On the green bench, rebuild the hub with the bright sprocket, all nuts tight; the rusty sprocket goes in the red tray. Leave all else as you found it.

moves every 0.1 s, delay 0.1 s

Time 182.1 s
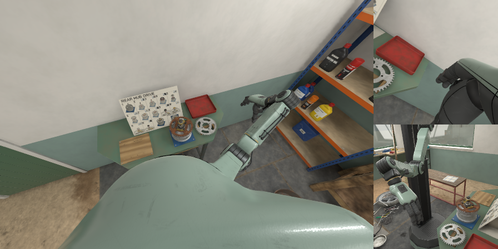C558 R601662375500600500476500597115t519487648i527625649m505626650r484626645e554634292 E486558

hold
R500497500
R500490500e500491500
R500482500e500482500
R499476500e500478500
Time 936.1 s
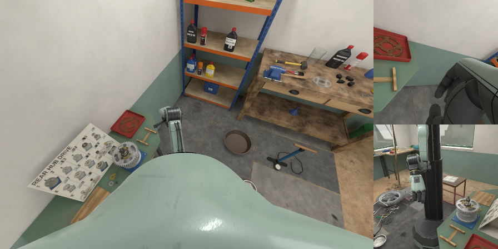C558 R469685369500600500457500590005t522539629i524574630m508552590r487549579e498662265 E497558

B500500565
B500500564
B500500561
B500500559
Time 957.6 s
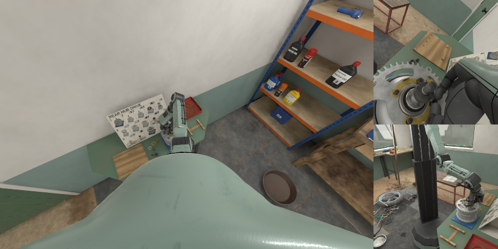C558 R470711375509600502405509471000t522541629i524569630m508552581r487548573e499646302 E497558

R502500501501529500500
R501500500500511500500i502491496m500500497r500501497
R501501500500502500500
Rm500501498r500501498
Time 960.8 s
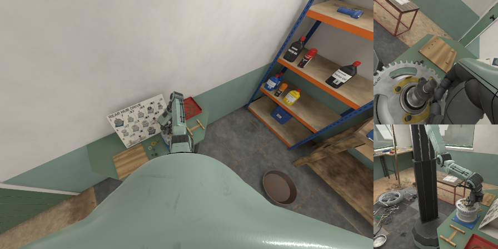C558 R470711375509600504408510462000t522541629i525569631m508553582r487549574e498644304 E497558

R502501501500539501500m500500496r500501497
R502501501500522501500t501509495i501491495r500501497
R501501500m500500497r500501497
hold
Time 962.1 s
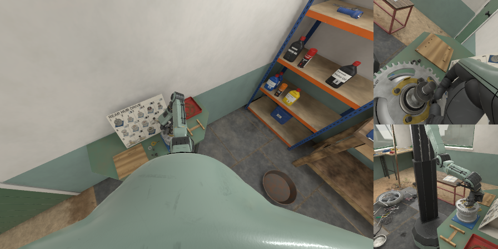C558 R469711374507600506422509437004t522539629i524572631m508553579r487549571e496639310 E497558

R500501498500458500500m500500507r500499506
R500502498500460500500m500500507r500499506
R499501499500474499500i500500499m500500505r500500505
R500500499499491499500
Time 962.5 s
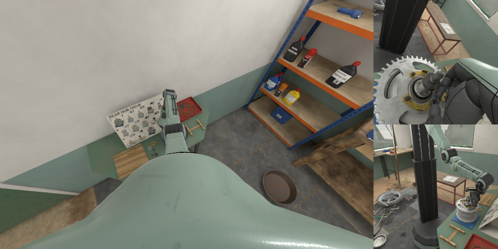C558 R469712374502600509466509406005t522539629i524574631m508552587r487548578e489631318 E497558

Rm500500502
R501499500500500500500r500500501
R500500500
Rt500501500i500499500
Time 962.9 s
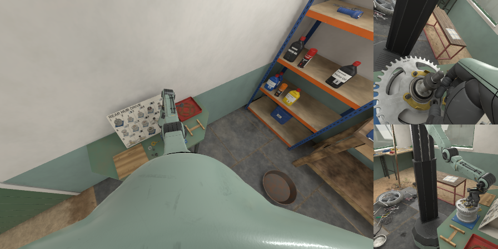C558 R469712374502600508467509406005t522539629i524574630m508552589r487548580e489630318 E497558

R500500501500501500500t500505500i500495500
hold
R500500500500502500500t500504500i500495500
R500500499500503500500t500498499i500495500
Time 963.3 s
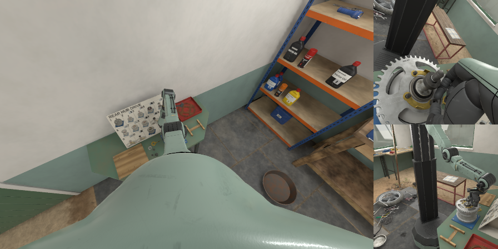C558 R469711374502600508466509406000t522542629i524570631m508552589r487548580e489630318 E497558

R500500499500507500500t501502498i501498498r500500499
R500501500500513500500t501503498i501497498m500501498r500500497
R500501502500525500500t501507498i501496498m500500497r500500496
R501500502500537500500m500500496r500500496
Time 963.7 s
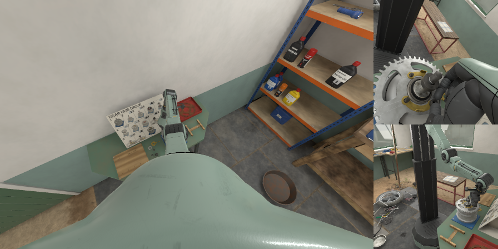C558 R469712374505600507446509416000t522541629i525569630m508552587r487548577e492633316 E497558

R502500502501543500500i501495498m500500496r500500497
R502501502501545500500t501507497i501494497m500500496r500500497
R502501502500545500500t501507496i501493496m500500496r500501497
R502501502500544501500
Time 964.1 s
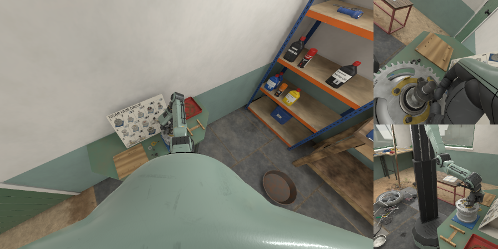C558 R470711375509600503406510468000t522542629i525569631m508552582r487549573e498645303 E497558

R502501501501532501500t501508496i501492496m500500497r500501497
R501501500501515500500t501509496i501491496m500501497
Rt502509495i502491495m500501497r500501497
hold
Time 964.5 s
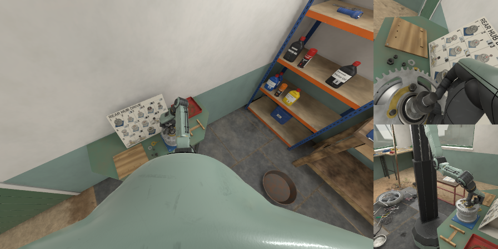C558 R470711375509600501400509498000t522542629i524569631m508553578r487550570e500650295 E497558

Rm500501498r500501498
R500500500t500504498i500496498m500500499r499500500
R500498500t499500500i499500500m500500501r500499501
R500497499500488500500t500499500
R499497499500470500500i500501500
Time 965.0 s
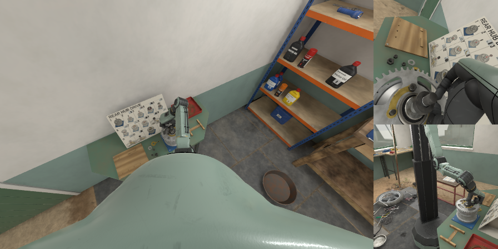C558 R470711375509600501401509490001t522542629i524569631m508554578r486550569e500649297 E497558

R498498499500459500500t500498500i500502500
R499499499500456500500t500497500i500504500m500499504r500500503
R499500499499456500500t500498500m500499506r500499507
R499501498499457500500m500500507
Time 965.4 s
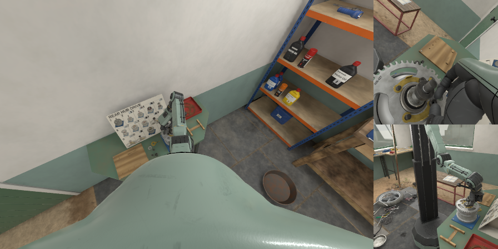C558 R470711375506600507427509433005t522539629i524573631m508553582r487549572e495638311 E497558

R499502497500458500500m500500507r500499506
R500502498500465499500r500500504
R500500499499481499500m500500503r500500503
hold
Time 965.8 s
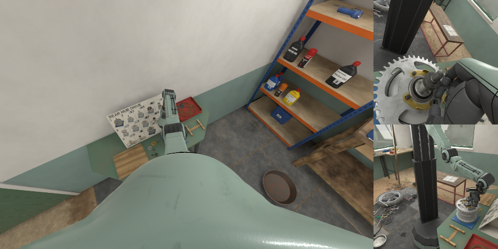C558 R469712374502600508467509406005t522539629i524573631m508553588r487548579e489630318 E497558

Rm500500501
hold
hold
R500501500500501500500t501501500i500498500
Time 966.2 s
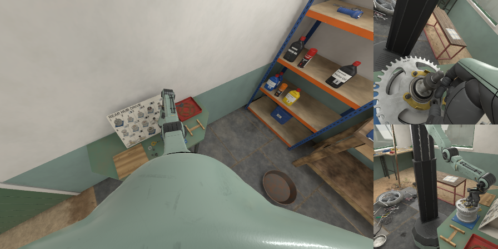C558 R469711374503600508467509406005t522539629i524573631m508552589r487548579e488630319 E497558

R500501500500502500500t500505500i500495500
Ri500495500
R500500500500503500500t500501500i501494500
R500500500500508500500i500499499
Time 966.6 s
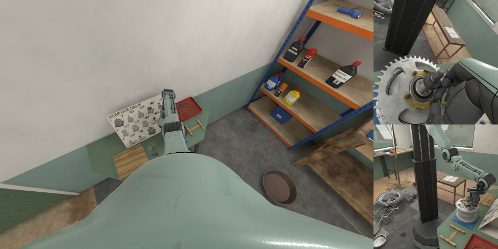C558 R469712374503600508464509407000t522541630i524569632m508552589r487548579e489630318 E497558

R500500500500514500500t501503498i501497498m500500499r500500499
R500500502501526500500m500500497r500500497
R500501502501538500500t501505498i501496498m500500496
R501501502500543500500i500495498m500500496r500500496
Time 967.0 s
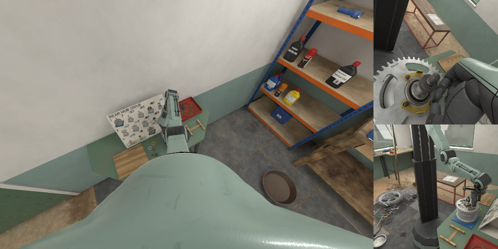C558 R469711375506600507432510427000t522541629i525569631m508553587r487548577e494637313 E497558

R502501502500544501500t500506497m500500496r500500497
R502501502501544501500i501494497m500500496r500500497
R502501502501544500500t501507497i501493497m500500496r500501497
R502501501500531500500
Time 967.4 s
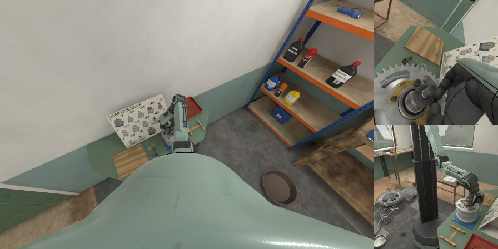C558 R470711375509600502401509486000t522542629i524569631m508553581r487549573e500648298 E497558

R501501501500513501500t501508496i501492496m500501497r500501497
hold
R501501500t501509495i502491495m500501497r500501498
Rt501508496r500501498
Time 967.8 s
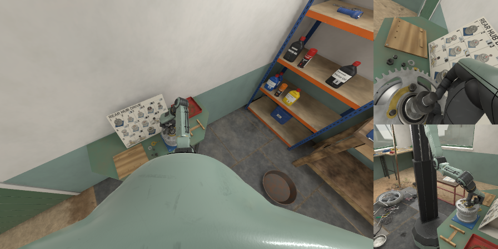C558 R470711375508600500400508497000t522542629i524569631m508554578r487550570e500650295 E497558

R500500500t501504498i501496498m500500499r500500499
R500498500t500499500i499500500m500500502r500499501
R500497499500486500500i500501500
R499497499500468500500i500501500
R498498499500459500500t500498500i500502500
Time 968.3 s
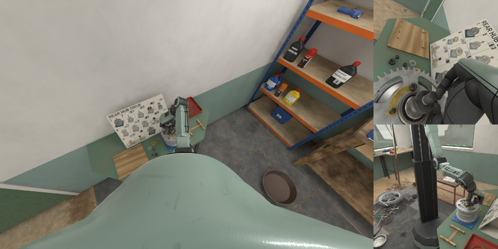C558 R470711375508600502402509482002t522541629i524570631m508554579r487550570e499646301 E497558

R498500499500457499500t500497500i499504500m500499503r500499503
R499501498500456499500t500498500m500499506r500499506
R500501498500457500500m500499508r500499507
R500501498499458500500m500500506r500500506
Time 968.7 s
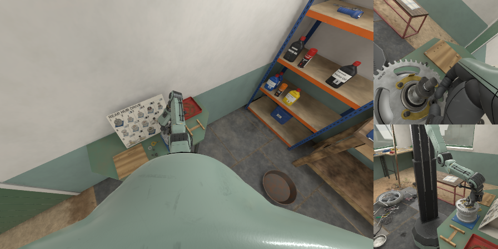C558 R469711374506600507434509426005t522539629i524573631m508553583r487548575e493635314 E497558

R500501498499466499500m500499504
R499501499500483499500t500501500m500500502
R499500499500495500500r500500501
hold
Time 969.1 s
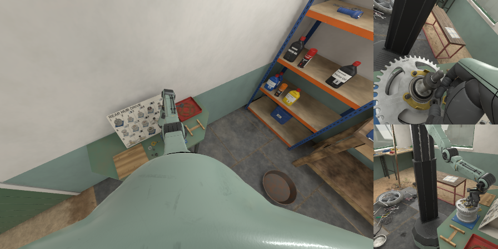C558 R469712374502600509467509406005t522539629i524574631m508552589r487549579e489630318 E497558

hold
Rm500500501
Rt500501500i500498500
R500501500500501500500t500504500i501494500
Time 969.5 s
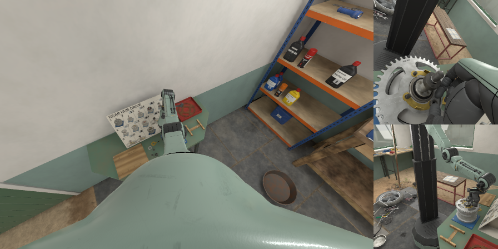C558 R469712374502600509468509406005t522539629i524574631m508552589r487548580e489630318 E497558

R501500500500502500500t500505500
R501500500t500499500i501494500
R500500500500502500500t500500499i500498499
R500500500500507500500t501503497i501496497m500500498r500500498
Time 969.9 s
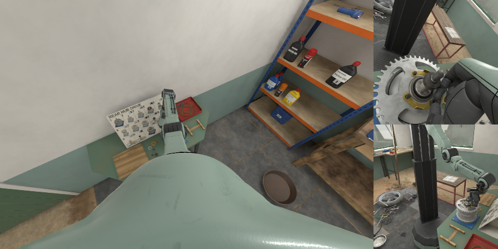C558 R469712374502600508466509407000t522541629i525568632m508552590r487548580e489631318 E497558

R500501501500514500500m500500496r500500497
R501501502500526500500t501505498i501495497r500500496
R501500502500537500500t501506498m500500496r500500496
R502500502500543500500i501493497m500500496r500500497
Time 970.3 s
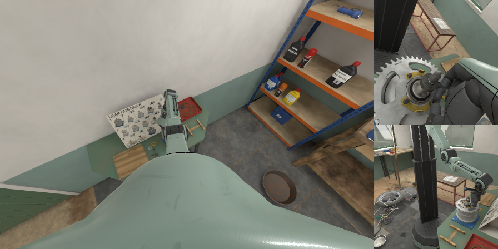C558 R469712374505600507439509421000t522541628i525569631m508552586r487549576e494636313 E497558

R502500502500544500500t501507498m500500496r500501497
R502501502501544500500
R502501502501544501500t501508497i501492496m500500497r500501497
R502501501500533501500
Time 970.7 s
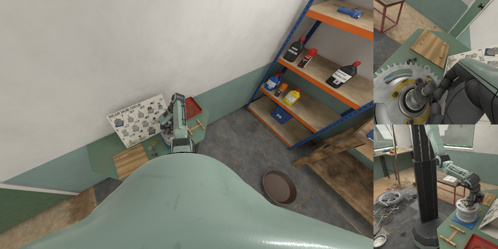C558 R470711375509600502403510476000t522542629i525569631m508552582r487549572e499648299 E497558

R502501500500515500500t502509495i502490495m500500497r500501497
R501501500
Rm500501497r500501498
Ri501491495
